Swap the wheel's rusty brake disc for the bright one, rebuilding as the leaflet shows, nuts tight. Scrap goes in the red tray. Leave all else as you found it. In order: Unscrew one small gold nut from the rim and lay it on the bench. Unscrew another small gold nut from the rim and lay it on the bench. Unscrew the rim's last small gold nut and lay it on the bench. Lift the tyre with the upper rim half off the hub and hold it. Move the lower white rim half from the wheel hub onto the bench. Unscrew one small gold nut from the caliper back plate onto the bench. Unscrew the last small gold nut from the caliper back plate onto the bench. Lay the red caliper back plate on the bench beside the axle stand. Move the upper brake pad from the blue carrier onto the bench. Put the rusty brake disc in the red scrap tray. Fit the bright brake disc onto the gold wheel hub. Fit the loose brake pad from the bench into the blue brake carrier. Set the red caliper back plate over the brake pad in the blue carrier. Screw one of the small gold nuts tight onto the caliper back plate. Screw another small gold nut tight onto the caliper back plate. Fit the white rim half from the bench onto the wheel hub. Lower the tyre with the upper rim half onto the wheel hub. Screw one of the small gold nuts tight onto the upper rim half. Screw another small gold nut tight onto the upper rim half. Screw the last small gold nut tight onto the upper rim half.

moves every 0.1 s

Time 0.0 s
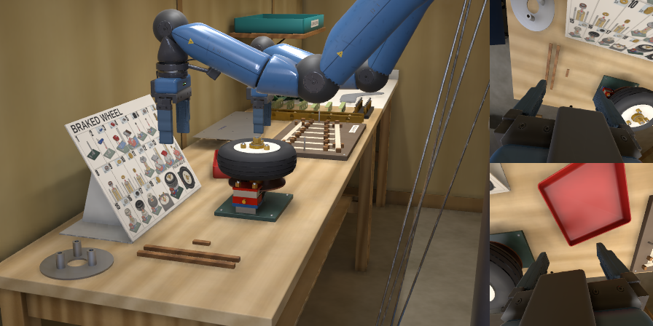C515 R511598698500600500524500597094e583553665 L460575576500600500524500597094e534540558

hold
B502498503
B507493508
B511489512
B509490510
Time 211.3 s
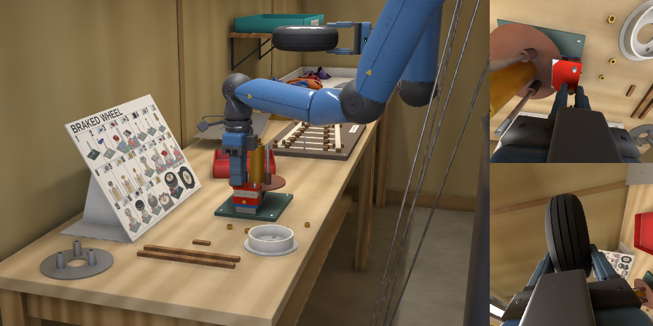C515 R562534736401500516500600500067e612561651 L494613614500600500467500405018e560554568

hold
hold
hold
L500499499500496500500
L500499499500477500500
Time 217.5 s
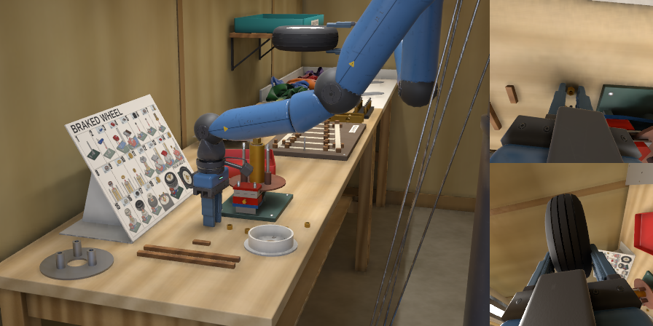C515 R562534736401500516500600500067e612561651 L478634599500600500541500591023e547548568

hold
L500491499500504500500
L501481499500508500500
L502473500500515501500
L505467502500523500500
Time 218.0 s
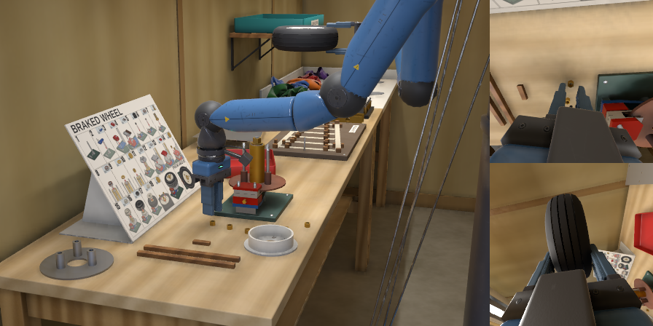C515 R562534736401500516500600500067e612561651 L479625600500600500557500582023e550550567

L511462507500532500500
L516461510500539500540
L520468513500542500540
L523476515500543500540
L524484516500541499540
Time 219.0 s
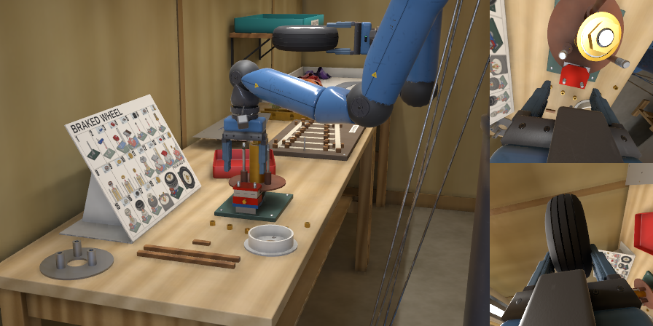C515 R562534736401500516500600500067e612561651 L499605614500600500596500473078e563555567

L506500503
hold
hold
L500499499
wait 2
L501508499
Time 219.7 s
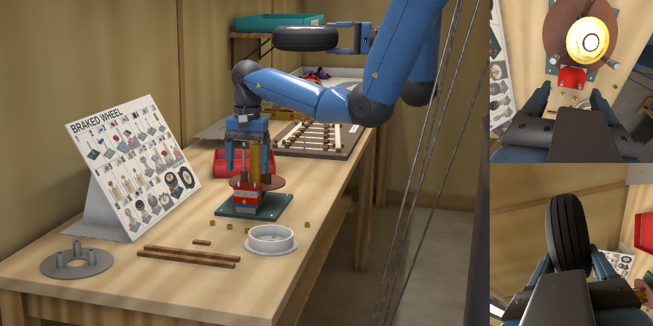C515 R562534736401500516500600500067e612561651 L500605614500600500595500470078e564555567

L501516499
L501519499
L500518500
L500515500
L500511499501499500500
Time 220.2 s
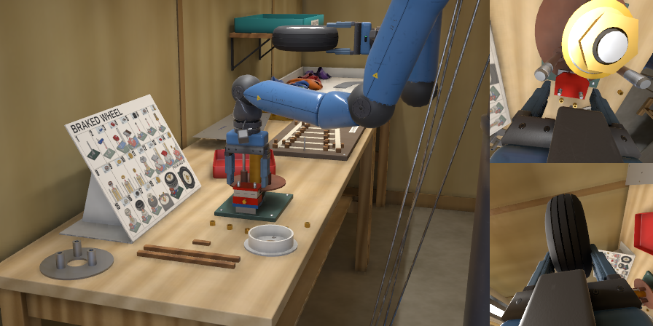C515 R562534736401500516500600500067e612561651 L500615614500600500596500470078e564555567

L501505499
L501501499500500500500
hold
hold
L500500499500500500460
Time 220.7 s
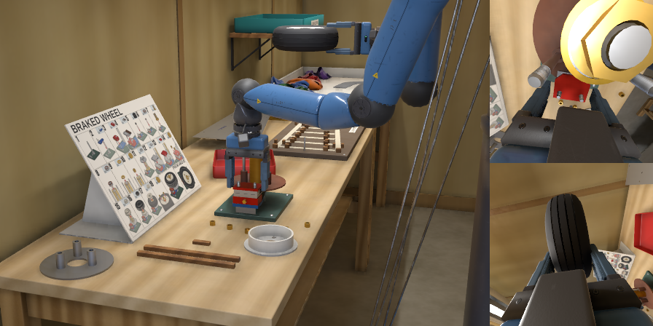C515 R562534736401500516500600500067e612561651 L500616614500600500596500471078e564555567

L500500499500500500460
L500499499500500500460
L501499499500500500460
L501499499500500500490
L501499499500500500490
L500499500501500500490
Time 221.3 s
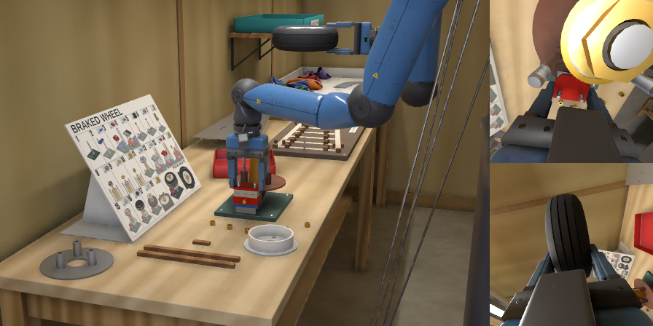C515 R562534736401500516500600500067e612561651 L500616614500600500596500471063e564555567

hold
hold
hold
hold
L501490499
L501481499500501500500
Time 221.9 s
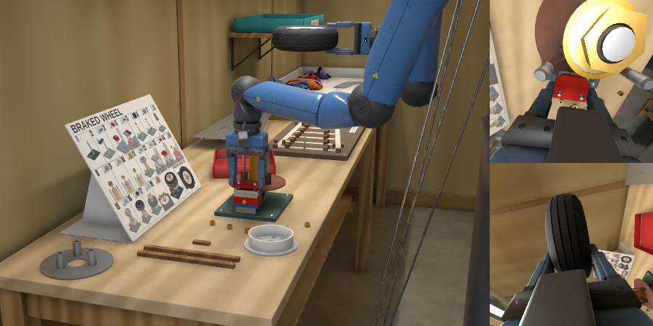C515 R562534736401500516500600500067e612561651 L500614614500600501596500471063e564555567

L504477496500505500500
L508479492500511500500
L516487485500524500500
L524495481500536500500
L529499483500543500500
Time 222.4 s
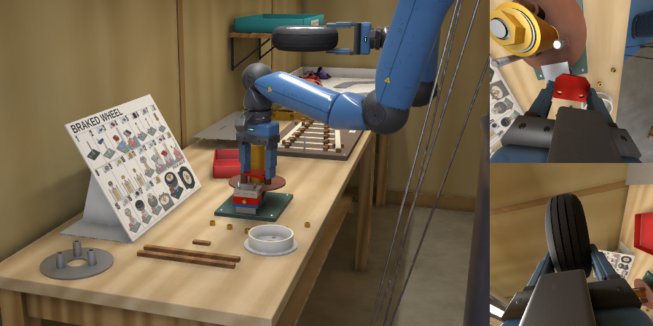C515 R562535736401500516500600500067e612561651 L508606608500600501574500433063e570558562

L531500488500546499500
L533500497500547499500
L534501505501547499500
L533507510500547499500
L529516513500545499500
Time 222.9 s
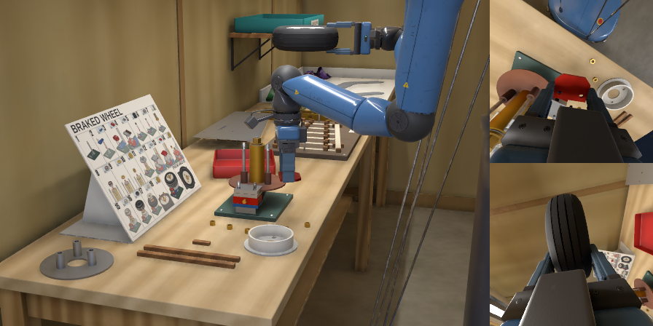C515 R562534736401500516500600500067e612561651 L525609609502600499495500400063e582560555

L522529512500533499500
L515540508500518499500
L508540504501508500500
L504534501
L502527500
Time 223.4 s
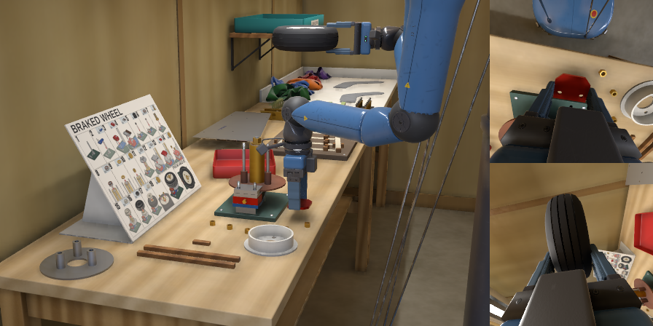C515 R562534736401500516500600500067e612561651 L531628613502600499470500405063e584560554

L501520500
L500514500
L500510499
L500505499
hold
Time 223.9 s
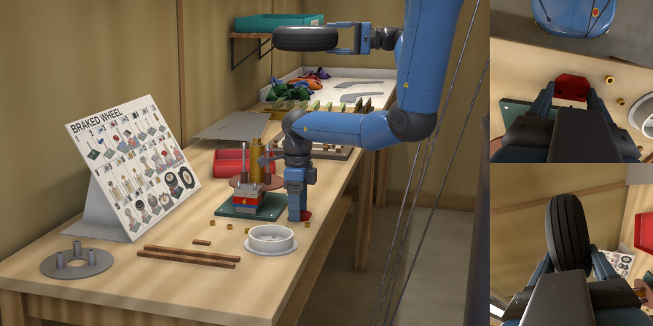C515 R562534736401500516500600500067e612561651 L531635613502600499470500405063e583560555

hold
hold
L501500499500500500515
hold
hold
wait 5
